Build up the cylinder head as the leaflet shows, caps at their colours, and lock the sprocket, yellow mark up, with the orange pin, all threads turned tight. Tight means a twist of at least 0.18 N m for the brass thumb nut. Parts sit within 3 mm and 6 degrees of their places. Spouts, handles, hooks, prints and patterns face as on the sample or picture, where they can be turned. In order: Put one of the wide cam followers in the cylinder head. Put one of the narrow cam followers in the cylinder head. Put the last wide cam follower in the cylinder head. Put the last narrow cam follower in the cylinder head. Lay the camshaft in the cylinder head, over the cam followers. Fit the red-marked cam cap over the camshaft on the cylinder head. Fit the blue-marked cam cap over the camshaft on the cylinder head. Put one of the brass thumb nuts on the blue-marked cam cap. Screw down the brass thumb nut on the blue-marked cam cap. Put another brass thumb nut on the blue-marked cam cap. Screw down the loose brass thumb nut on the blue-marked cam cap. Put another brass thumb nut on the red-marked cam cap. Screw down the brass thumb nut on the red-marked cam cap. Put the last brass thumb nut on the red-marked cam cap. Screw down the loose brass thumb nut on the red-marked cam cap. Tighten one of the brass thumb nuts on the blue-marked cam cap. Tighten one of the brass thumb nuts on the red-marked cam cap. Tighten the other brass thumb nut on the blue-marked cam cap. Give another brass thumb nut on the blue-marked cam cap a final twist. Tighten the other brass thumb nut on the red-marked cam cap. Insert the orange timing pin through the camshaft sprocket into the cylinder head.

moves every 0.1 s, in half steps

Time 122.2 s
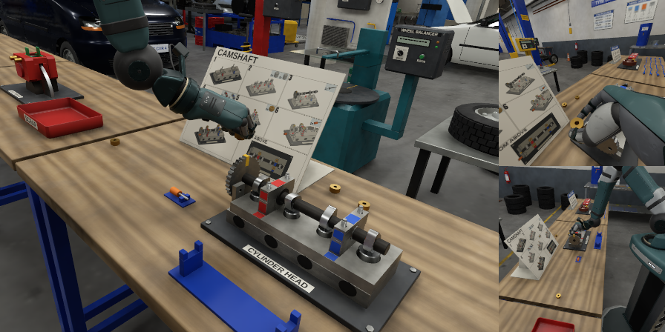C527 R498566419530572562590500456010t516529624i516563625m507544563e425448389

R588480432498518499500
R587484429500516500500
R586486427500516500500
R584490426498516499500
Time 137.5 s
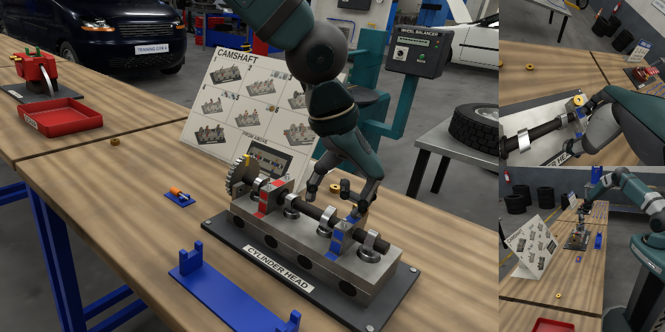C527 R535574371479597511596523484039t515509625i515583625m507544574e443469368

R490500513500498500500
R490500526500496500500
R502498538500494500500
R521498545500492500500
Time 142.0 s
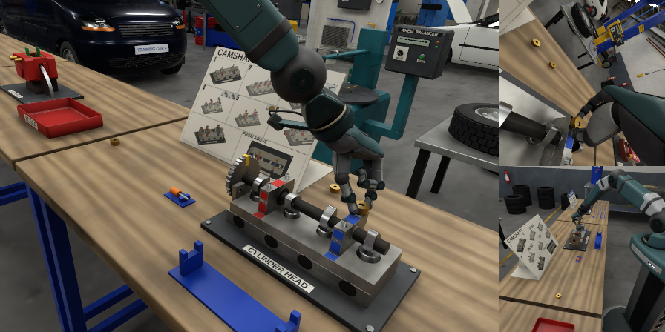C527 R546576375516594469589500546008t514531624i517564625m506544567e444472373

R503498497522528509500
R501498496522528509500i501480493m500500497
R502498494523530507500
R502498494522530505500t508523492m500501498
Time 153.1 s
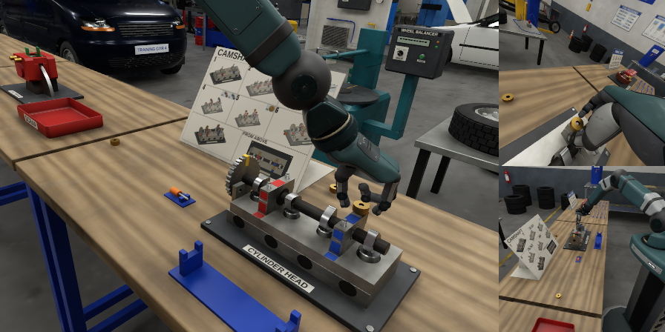C527 R546576374506598521596500471020t515522624i515572625m506543574e444472369

R503500503479472504500
R500498504479472504500
R500498504480472503500
R500500504480472503500
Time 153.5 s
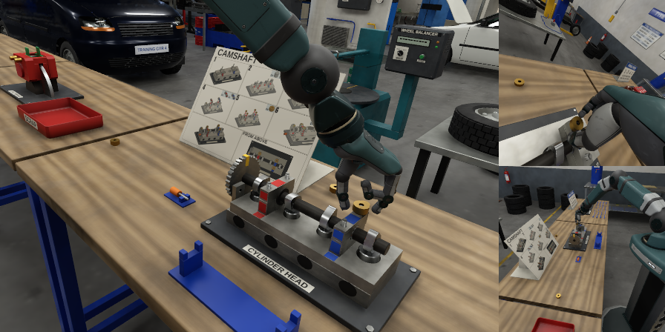C527 R546575374501600508599500489020t515522624i515572625m506543574e444473370

R500500504480472501500
R500500504480470501500
R500500506478470500500
R500500504481474499500
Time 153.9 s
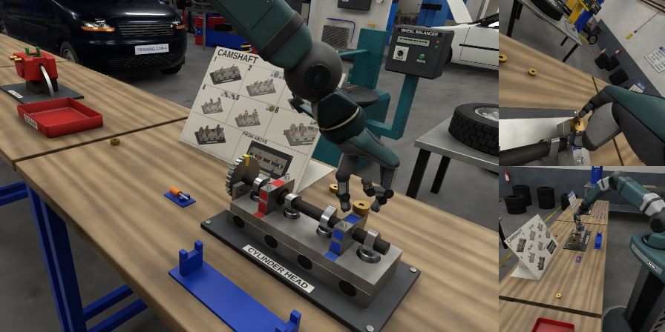C527 R547575375501600491599500514020t515522624i515572625m506543574e445474371

R499500502488484497500
hold
hold
Rt500505500i500495500
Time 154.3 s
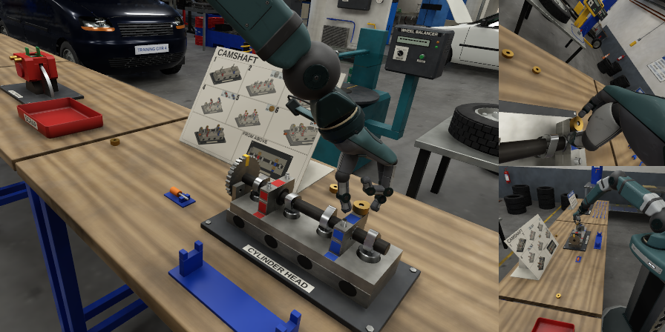C527 R547575375503599488598500518020t515522624i515572625m506543574e445473371

hold
Ri500495500
Rt500504500i500495500
Rt500503500i500495500
Rt500504500i500494500
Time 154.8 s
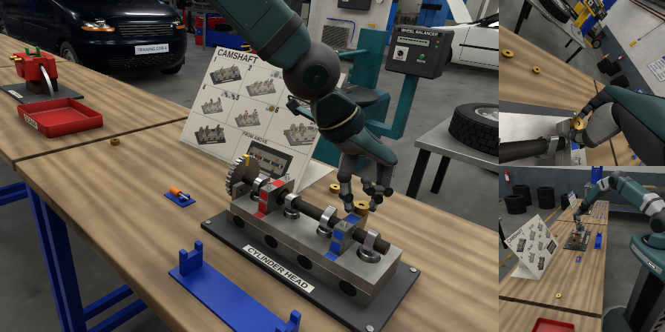C527 R547576375502599488598500518012t515528624i515566626m506543574e445473371

Rt500505499i501494498
Rt501516495i502483494m500500498
Rt503527489i505473488m501500497
Rt503529488i505471487
R499498502502502501500t503529488i506471487m500500497
R500498500508512501500m500500497
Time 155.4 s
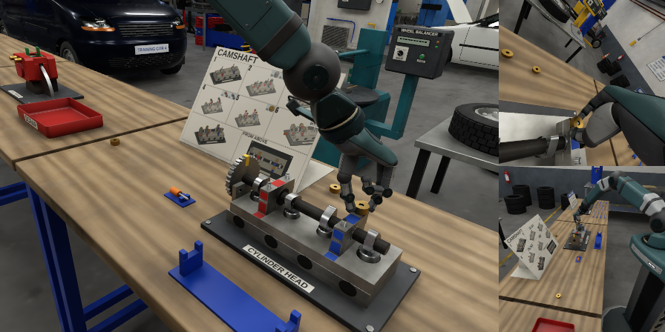C527 R547576374502599488598500517008t516530624i515564625m507543571e445474371

R501498498516522502500t502528489m500500497
R501498498519528501500m500500497
R499498497522528500500t501522492i504477491m500500497
R500498496520528499500t502514496i503484496m500500497
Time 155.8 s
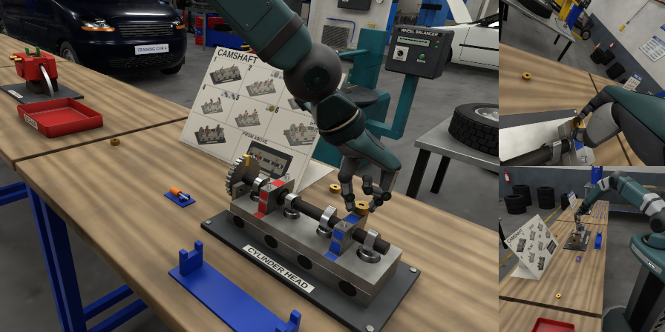C527 R547576375500600499600500502008t514530624i515563625m507543568e445473370

R500498496520528499500t503512497i502487496m500500497
R498498495520530497500t505514496i502485495m500500497
R498500495521530496500t506518495i502482494m500501498
R496500494521528496500t507521493i503480492m500501498
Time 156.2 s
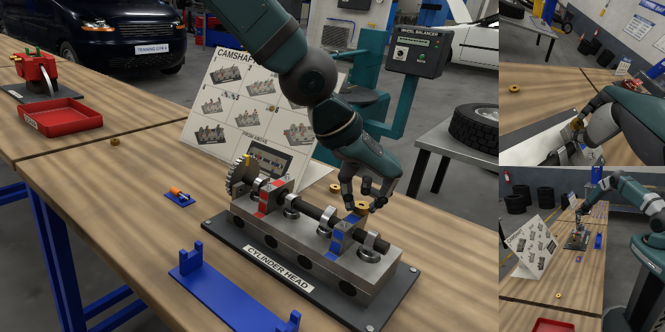C527 R547576375504599516597500478008t511530624i515563625m507544564e444473369

R496500494522528494500t508524492i504477491
R496500494523528492500t510526490i505474489m500501499
R494500493521528491500t511529489i505472488
R494502493522526489500
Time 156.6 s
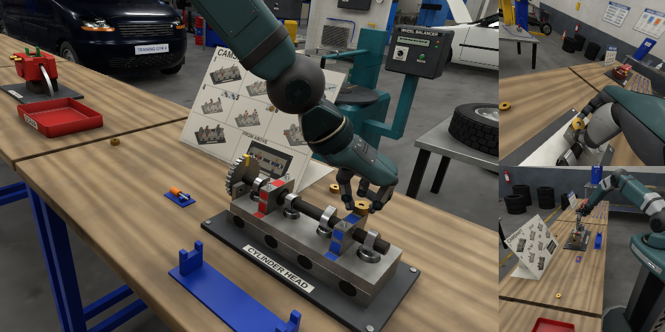C527 R547575375514594530591500459008t509531623i515563625m507545563e444471369

R492502493522526489500t513528489
R494502493522526487500
R496502494523524486500
R494502493524524484500t515526490i503471487
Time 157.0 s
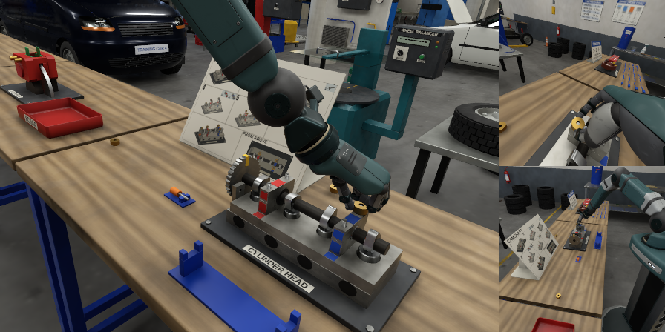C527 R546576375529587541582500443006t508533622i518564626m507545562e443470368

R494502493522522483500
R496502494513512488500t517525490
hold
Rt519526489
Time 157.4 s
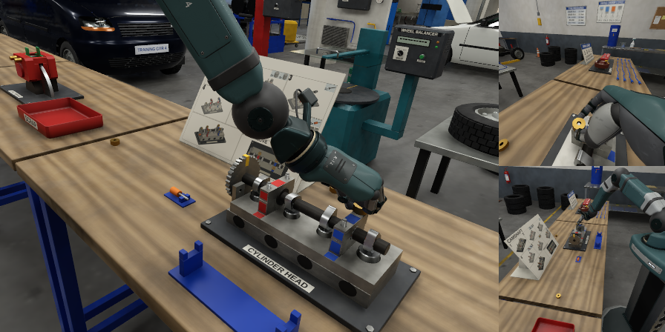C527 R546575375540579546577500436007t507533622i515565626m507545562e443470368

hold
Rt513520493i504477491
Rt505507499i501492498
Rt500499500i500501500
Rt500496500i500503500
Rt500495500i499504499
Rt505491501i500505499m500499505
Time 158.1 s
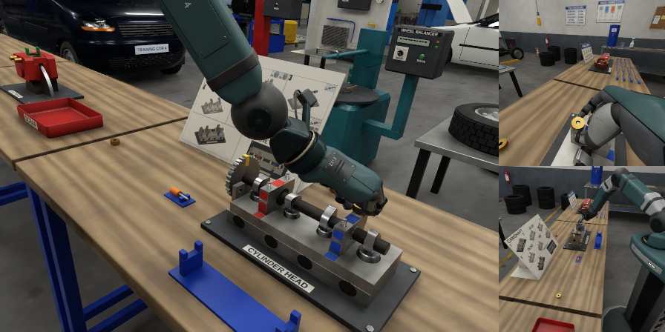C527 R546576374540579546576500435012t507530622i515569626m507545562e443470368

Rt506493502i500503500m500498507
R501500498t506495502i500501500m500498508
Rt504498501i500499500m500500506
Rm499500505
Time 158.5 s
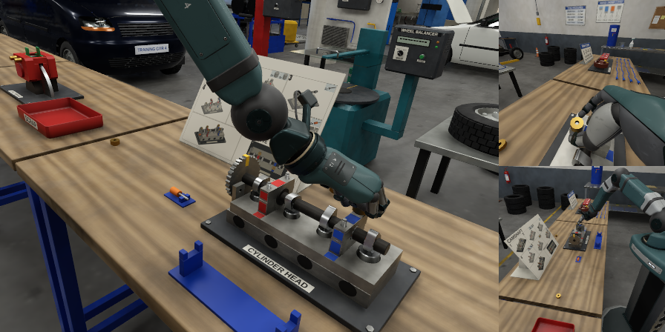C527 R546576374540579546576500435019t512523624i515572626m507543570e443470368

Rt502500500m500500502
Rm500500502
hold
R500496500t501498500i500501500
R496472499
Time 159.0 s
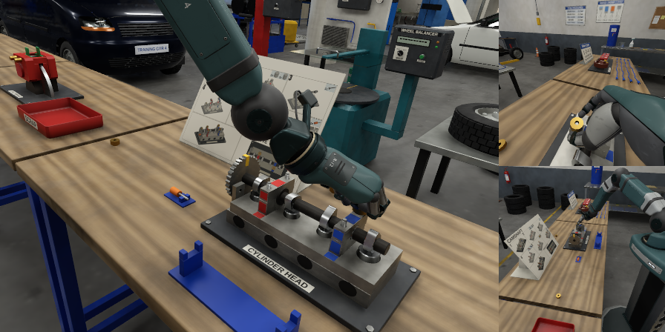C527 R546576374540579546576500435019t515523624i515571625m507543574e443470368

R490448503
R484440530502496501500
R476448564503492499500
R467468586503488499500
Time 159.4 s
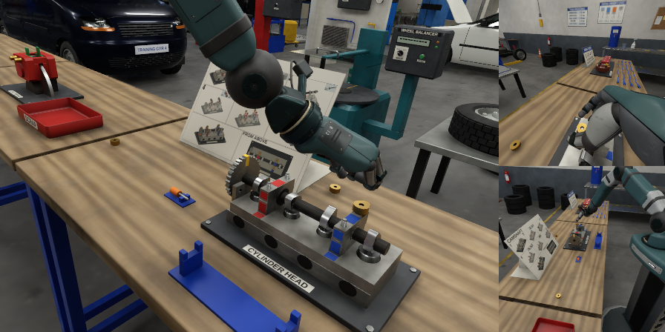C527 R543564380539579548578500437021t515521624i515572625m507543574e438461370

R457486595503486499500
R450498596503484499500
R447504595501484498500
R442508591503484499500
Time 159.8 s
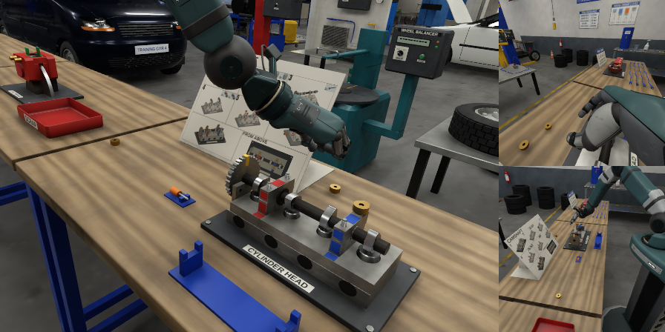C527 R534563397535578552583500445021t515521624i515572625m507543574e434456378

R438508589503484499500
R434510588502484501500
R433510585502484501500
R429512584502484501500
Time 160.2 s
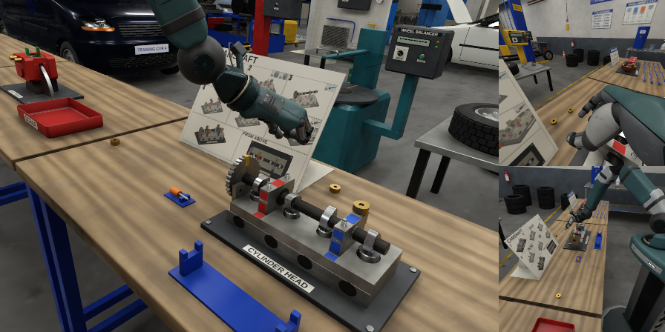C527 R521565415529577557589500455021t515521624i515572625m507543574e431453386

R427514580503484499500
R425514578503484499500
R422514574502484501500
R419514573502482501500
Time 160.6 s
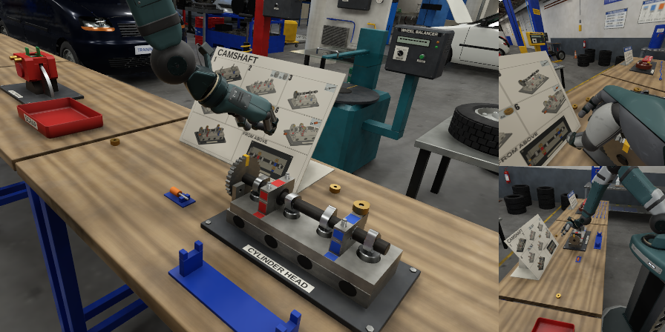C527 R503568433522576561594500467021t515521624i515572625m507543574e427451394

R418514570503482499500
R417516568503482499500
R414518564502482501500
R412518562502482501500
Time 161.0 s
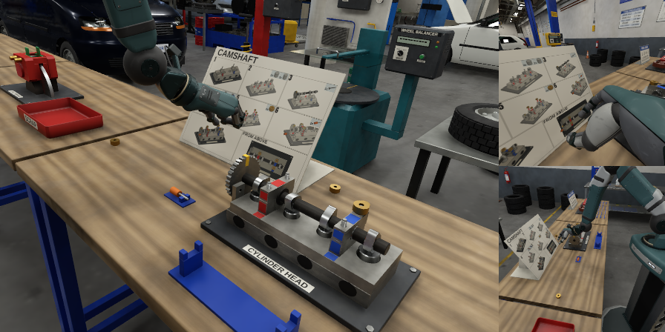C527 R485571447514575565598500479021t515521624i515572625m507543574e423451402

R411516561502480501500
R408518558502480501500
R405520552502480501500
R404520550502480501500
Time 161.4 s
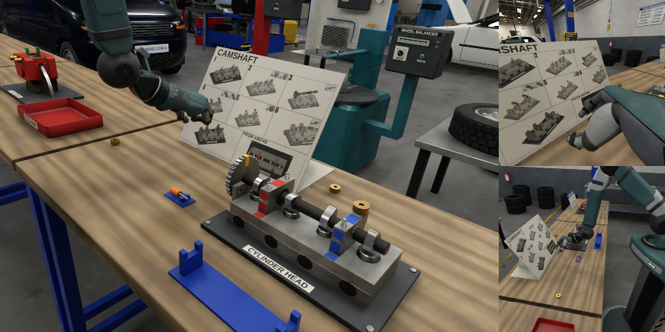C527 R466575459504575567600500493021t515521624i515572625m507543574e418452411

R403520547503480499500
R401524542502480501500
R402524540502480501500
R401526536502478501500
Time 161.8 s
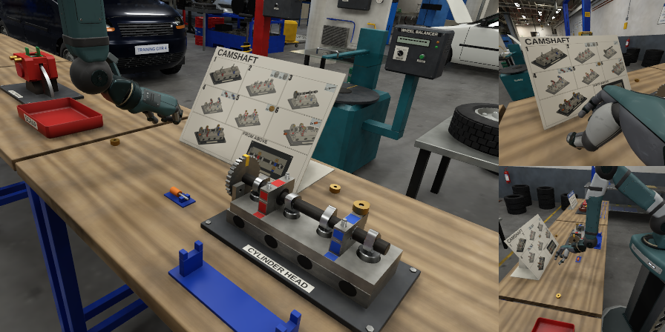C527 R448579466496574567600500506021t515521624i515572625m507543574e413456420

R398528532502478501500
R400532529502478501500
R401536525502478501500
R407542523502480501500
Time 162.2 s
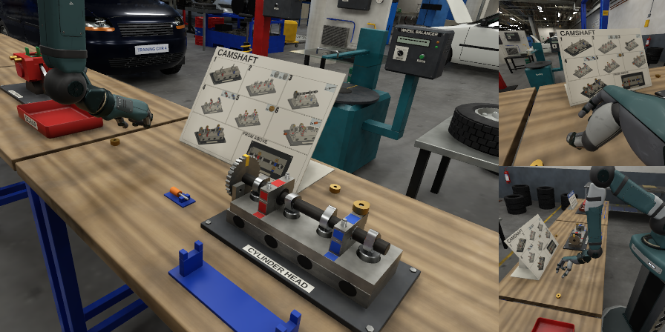C527 R424587473484573566597500524021t515521624i515572625m507543574e407462431

R414546521504480501500
R434546519502484501500
R457540515502490501500
R479524509
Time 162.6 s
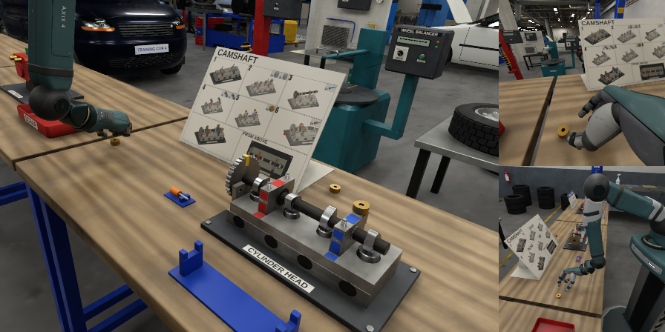C527 R410596476476572565594500535021t515521624i515572625m507543574e401473440

R494508504500498500500
hold
hold
R497508512499498502500
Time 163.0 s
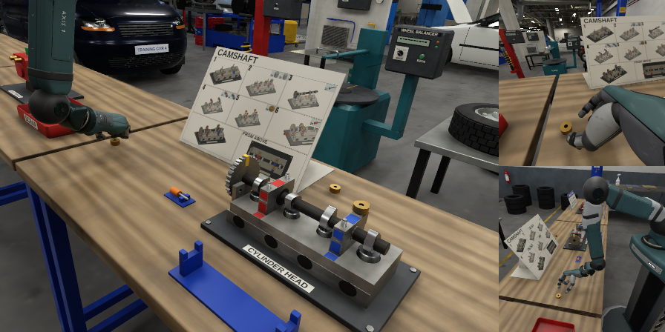C527 R409597477476572565594500535021t515521624i515572625m507543574e401474441

R497518524
R496522526500496500500
R495520524
R494520519500496500500
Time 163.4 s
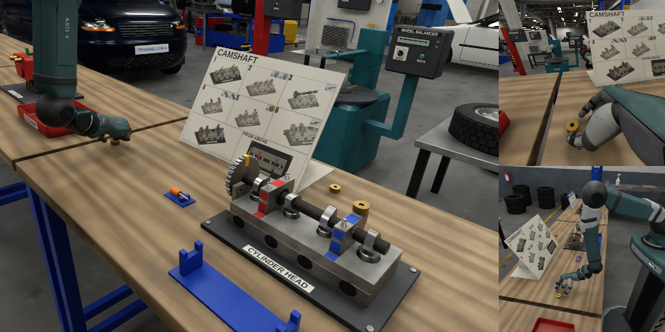C527 R408601482474572564593500538021t515521624i515572625m507543574e400478443

R493516517
R496510509500498500500
hold
hold
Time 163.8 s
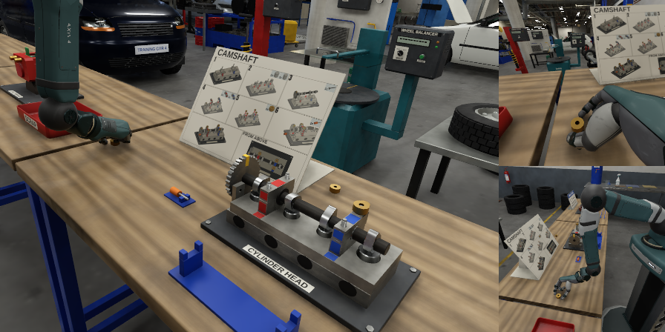C527 R407604484473572564592500539021t515521624i515572625m507543574e399480444

Rt500505500i500495500
hold
Ri500495500
R500500500t500504500i500495500
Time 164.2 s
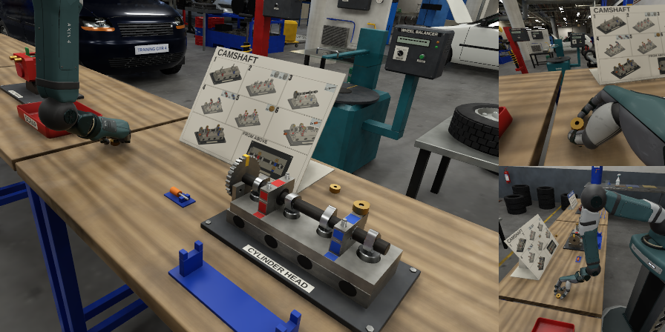C527 R407604484473572564592500539014t515526624i515567625m507543574e399480444

Rt500504500i500495500
Ri500495500
Rt500504500
Rt500503499i501495499
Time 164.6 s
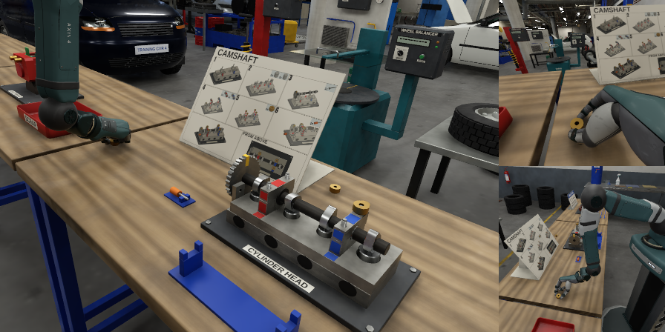C527 R407604484473572564592500539011t516528625i515564626m507543574e399480444

Rt500509498i501490497m500500498
Rt501514496i503484495m500500497
R500496500t501515496i502485495m500500497
R500476500t501516495i502484495m500500497
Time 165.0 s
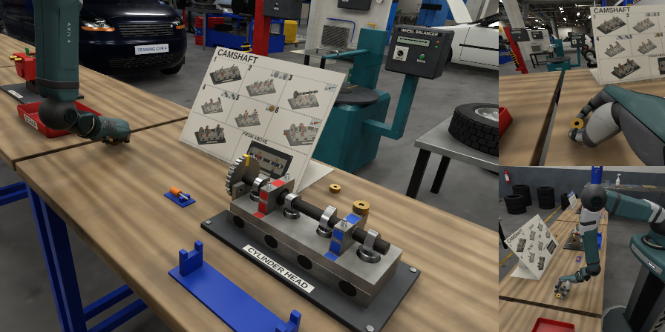C527 R407603484473572564592500539009t515529624i516562625m507543571e399480444

R500454500m500500497
R501440498m500500497
R500436500i503484495m500500497
R500444500
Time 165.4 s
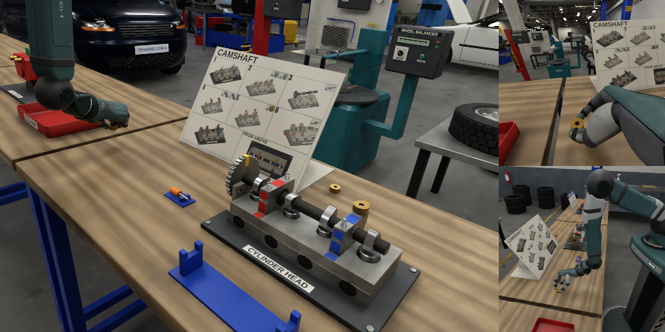C527 R407590484473572564592500539009t515529624i515563626m507544568e397468440

R499456502m500500497
R500476500
Rt502515496m500500497
hold
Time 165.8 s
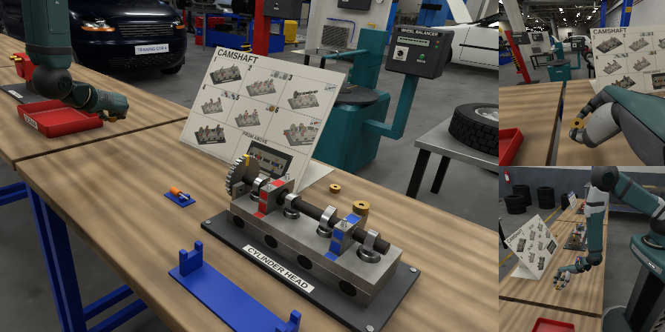C527 R407586484473572564592500539009t515530624i516563626m507544565e396462437

hold
Rm500501499 B500500496
B500500483
B500500465
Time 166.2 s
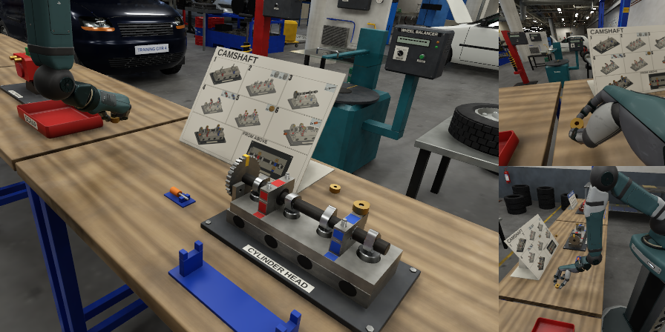C527 R411586483475572565593500536009t515529624i516563626m507544563e397462436

B500500449
R503500499 B500500439
B500500435
B500500437
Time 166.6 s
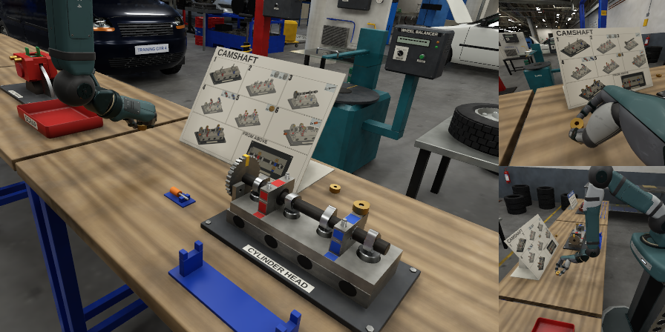C527 R431586473485572568598500521009t515529624i516563626m507545563e410462429

B500500445
B500500459
B500500476
R498500502
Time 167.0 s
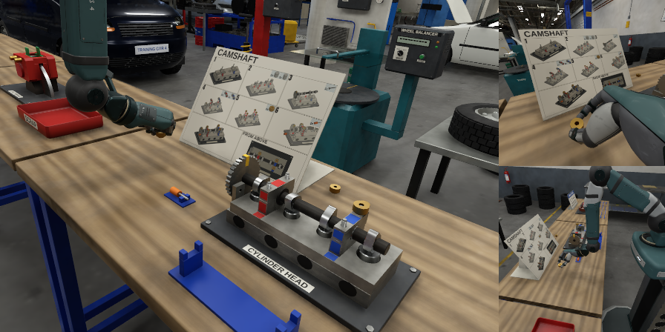C527 R445586463494572569600500508009t515529624i516563626m507545563e419462422

hold
hold
hold
Rt503516496
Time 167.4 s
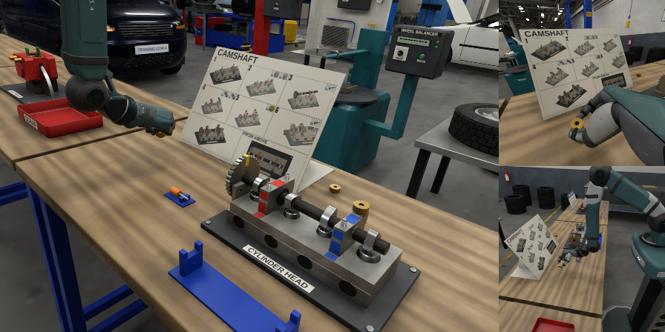C527 R445586464494572569600500509009t515529624i516563626m507545563e419462422

hold
hold
R525482490500506500500
R550464479500512500500
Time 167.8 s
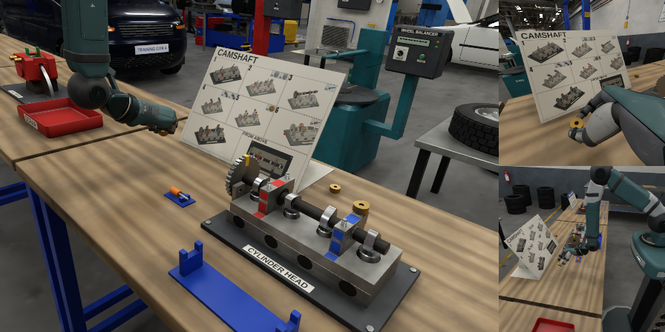C527 R448584462496572569600500506009t516529624i516563626m507545563e420461421

R570460469500516500500
R583464460500520500500
R589470454500522500500
R588474448500522500500
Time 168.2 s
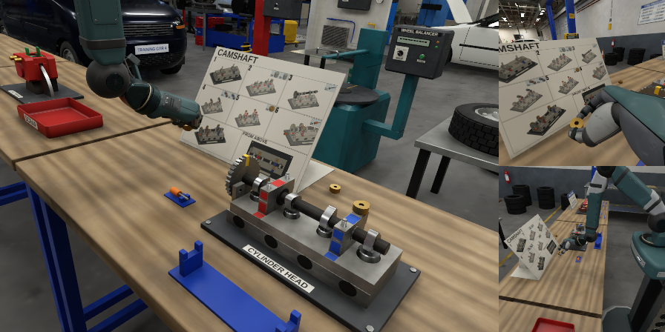C527 R463577455504572569600500493009t516529624i516563626m507545563e423454411

R586476444500520500500
R586476440498520500500
R585478436498520500500
R583480434500520498500
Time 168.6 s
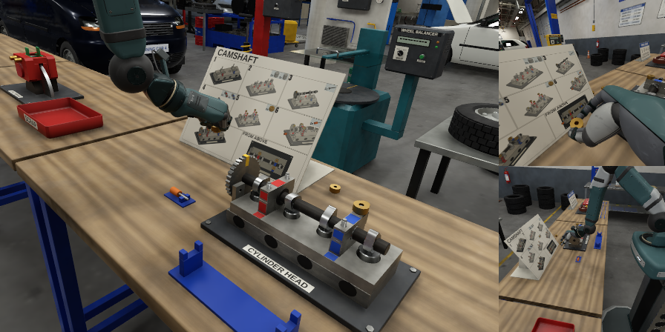C527 R484572442516572567597500477009t517529624i516563626m507545563e427451401

R579482431500520498500
R577482427500520500500
R576482423500520500500
R572484421500520500500
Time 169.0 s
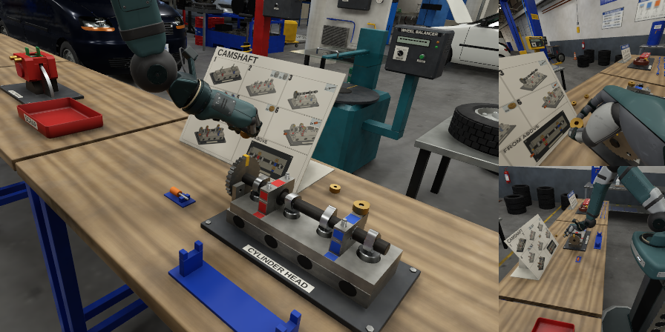C527 R500568427526572564593500463009t517529624i516563626m507545563e430450392

R570484421500520500500
R568484418500520500500
R564486414498518500500
R560488412498518500500
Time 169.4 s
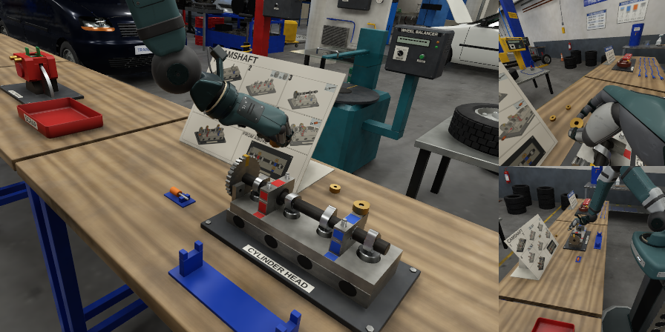C527 R513565412533572561587501452009t517529624i516563626m507545563e433450383

R558488410500518498500
R557490408500518498500
R553492407500518500500
R549496405500518500500
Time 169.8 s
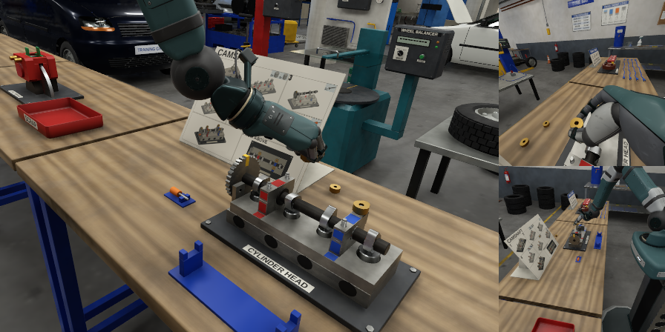C527 R525563393541572556580500440009t517529624i516563626m507545563e435451375

R543500403500518500500
R541504401500518500500
R535514402498516500500
R528526410498514500500
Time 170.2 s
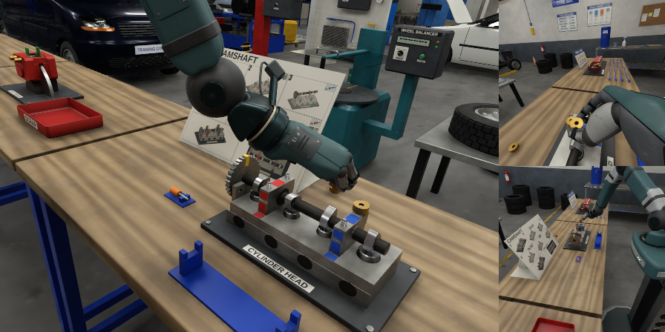C527 R535565371548572549571500430009t517529624i516563626m507545563e439455366

R519536435500512500500
R509540463
R501526484
R501508492
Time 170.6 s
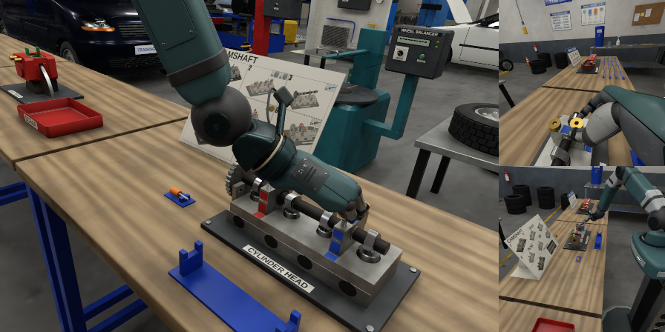C527 R537572364550572547568500427009t517529624i516563626m507545563e442461362

hold
hold
R498502498498500498500
R496502496
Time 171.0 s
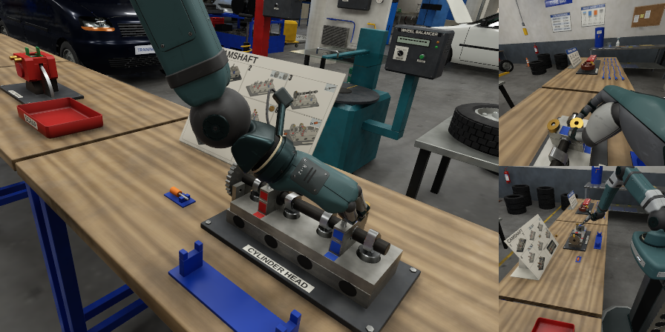C527 R537572364551572547568499427009t517529624i516563626m507545563e443461362

hold
R500500500
hold
hold
R500500502
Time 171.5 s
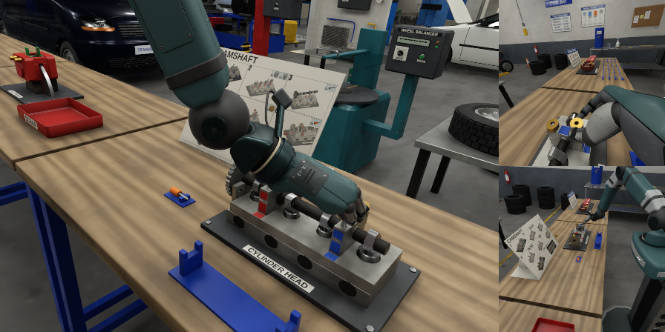C527 R537572363551572547568499427009t517529624i516563626m507545563e443462362

R500500504498498500500
hold
hold
R500500500
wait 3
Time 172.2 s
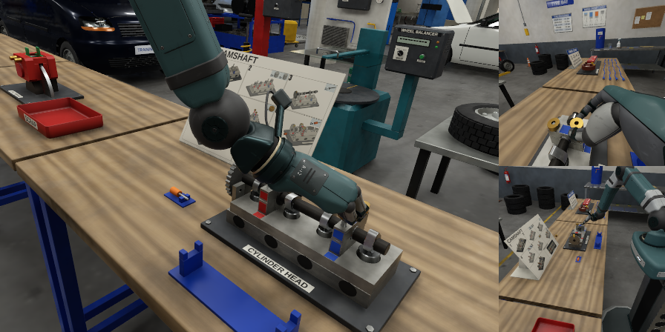C527 R537572364550573547569498428009t517529624i516563626m507545563e443462362

R500500498498498498500
R500506498
R500512500
R500514500
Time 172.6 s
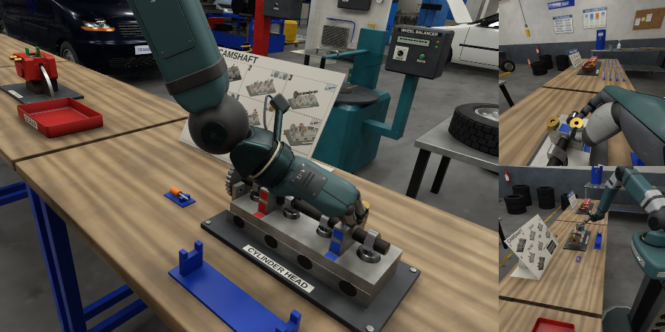C527 R537574364551573546569497428009t517529624i516563626m507545563e443463362

R500512500
R500508500
R500502500500500500500
hold
Rt500516495
Rt500512496i501488496
Rt500504499i500496499
Rt500499500i500501500
